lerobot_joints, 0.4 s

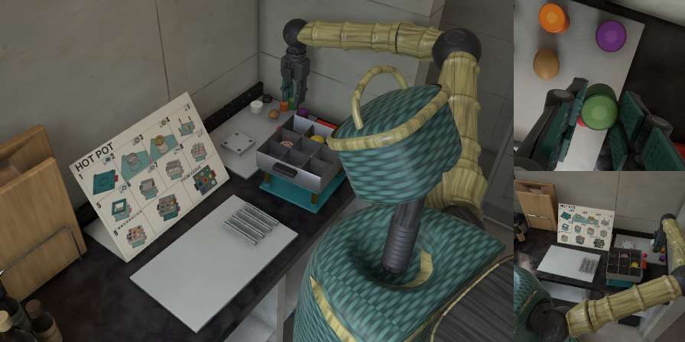R joints 124 52 45 81 -67 -77 96, 825 -502 135, 0 0 -100, -98 -21 -1, 34. Torso joints 508. Base. Camera -230 523 1121, 58 -47 -67, -64 -77 -1
{"j1.pos": 123.8, "j2.pos": 52.4, "j3.pos": 45.3, "j4.pos": 81.0, "j5.pos": -67.1, "j6.pos": -77.2, "j7.pos": 96.4, "grip.pos": 30, "t1.pos": 508.0, "forward.pos": 0.0, "left.pos": 0.0, "turn_left.pos": 0.0}

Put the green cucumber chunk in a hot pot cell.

{"j1.pos": 131.4, "j2.pos": 54.1, "j3.pos": 46.1, "j4.pos": 88.0, "j5.pos": -66.5, "j6.pos": -83.0, "j7.pos": 100.1, "grip.pos": 22, "t1.pos": 509.7, "forward.pos": 0.1, "left.pos": 0.0, "turn_left.pos": 0.0}
